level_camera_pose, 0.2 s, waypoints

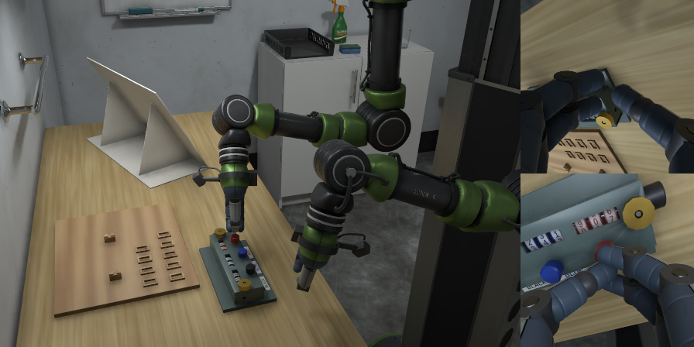R -48 627 942, 0 100 0, -6 0 100, 0, tips 0 -1 142, 12 1 144, -12 1 144. L 82 596 748, -13 91 40, -22 36 -90, 6, tips 0 12 145, 12 -11 146, -12 -11 147. Base. Camera 710, 0 47 88, 100 -1 0
R488657486500600500494500600000t500500500i500500500m500500500 L521649437487591540478536410006t500500500i500500500m500500500 B500500500

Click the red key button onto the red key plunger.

R488657485t500506495i500495497m500495496 Li500500499m500501499
